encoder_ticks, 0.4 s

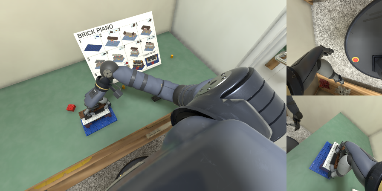R joints 22 27 -31 105 64 -82 -39, 438 -85 863, -6 4 -100, 18 98 2, 32, tips 17 15 109, 16 79 109, 6 45 63, -10 42 56, -22 42 51. L joints -25 5 2 59 -1 -50 29, 32 271 460, -72 -21 -66, -53 -44 72, 96, tips 15 12 123, 21 -106 124, 4 -106 125, -13 -107 122, -28 -104 102. Torso joints 739. Base. Head -43 58. Camera 100 -47 1436, 39 -36 -85, -69 -73 0
2299,2353,1697,3247,2773,1116,1604,32,17,15,109,16,79,109,6,45,63,-10,42,56,-22,42,51,1766,2107,2065,2723,2039,1484,2374,96,15,12,123,21,-106,124,4,-106,125,-13,-107,122,-28,-104,102,739,0,0,2048,1554,2708

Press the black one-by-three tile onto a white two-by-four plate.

2297,2357,1695,3271,2744,1115,1641,22,17,20,107,16,74,108,6,44,74,-10,40,66,-21,39,60,1766,2107,2065,2722,2039,1485,2374,96,15,12,123,21,-106,124,4,-106,125,-13,-107,122,-28,-104,102,739,0,0,2048,1554,2708
